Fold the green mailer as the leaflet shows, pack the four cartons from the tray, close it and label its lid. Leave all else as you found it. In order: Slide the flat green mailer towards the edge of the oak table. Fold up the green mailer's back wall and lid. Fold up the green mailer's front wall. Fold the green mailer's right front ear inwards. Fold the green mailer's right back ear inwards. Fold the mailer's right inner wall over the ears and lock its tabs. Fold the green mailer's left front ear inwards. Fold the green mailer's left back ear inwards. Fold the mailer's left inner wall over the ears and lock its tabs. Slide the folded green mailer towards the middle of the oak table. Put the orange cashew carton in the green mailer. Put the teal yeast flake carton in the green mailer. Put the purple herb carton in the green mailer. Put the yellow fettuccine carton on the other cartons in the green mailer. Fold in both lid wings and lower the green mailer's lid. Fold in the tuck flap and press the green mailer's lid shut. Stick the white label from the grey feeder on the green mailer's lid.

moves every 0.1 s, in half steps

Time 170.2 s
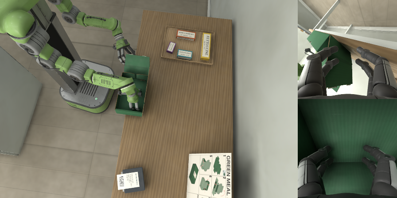C570 R486816359517598499513499599080t519452647i518548646m482548647r482452647e405768387 L472811429536546419561554558045t518530646i518469647m482469646r482531647e376785503

L511462446493514528500
Rt499500500 L515466446501506535500
L521472448507502542500
L528476451510500545500
Ri500499503 L532482452512498546500
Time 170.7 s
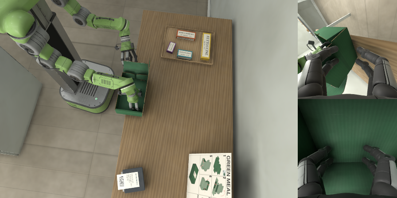C570 R486816359517598499513499599080t518452646i518548646m482548647r482452647e405768387 L476803417516557419542570557045t518530646i518469647m482470647r482531647e395783497

Rt500501501 L538486453510498545500
L542488454507500542500m500499500
L540484460502500529500
L531482465498502516500
L518484466494502509500
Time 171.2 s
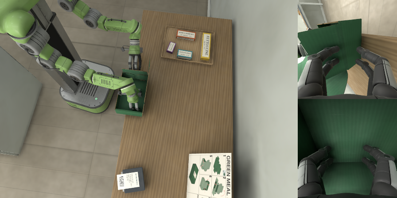C570 R486816359517599499513499599080t518452647i518548647m482548647r482452647e405768387 L484798407500561421523577559041t518530646i518473646m482471647r482531647e415777488

L507486460495500507500m500499500
Ri500499502 L497494458502498505500i500494501
L491500458514496503500i500491502
Rt500501500 L492506467526496500500i500489502
Ri500499501 L497508475538494496500i500490502
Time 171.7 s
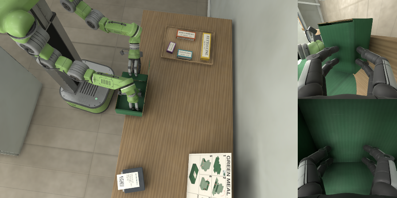C570 R486816359517598499513499599080t518452647i518548647m482548647r482452647e405768387 L483797400499568427520571567045t518530646i518470646m482470647r482531647e419774483

Ri500499501 L500510483545494496500i500493502
L502514484545494496500
L502518484544494498500
L503522486544494498500i500499501
L503532488539494500500i500501500r500499500
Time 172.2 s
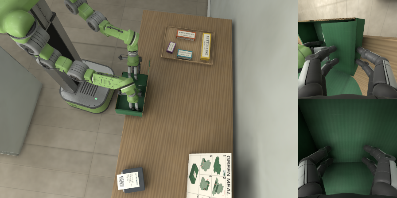C570 R486816359517598498513499599081t519452646i518548646m482548647r482452647e405768387 L483800397504590457518541589050t518531646i518464648m482470647r482531647e425766473

L502540490530496501500i500502500
L502532494i500503500
Li500504500
L503508499502500501500
Li500505499
